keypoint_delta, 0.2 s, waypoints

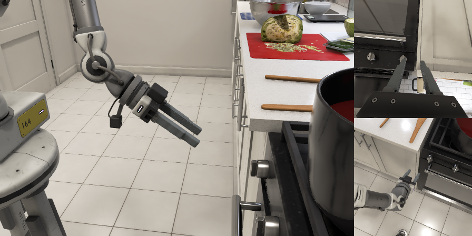R 32 334 577, 80 59 -12, 16 -1 99, 40. Camera 1209, -1 45 89, 100 1 0

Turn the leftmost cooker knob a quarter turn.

R501529486521467495521468495
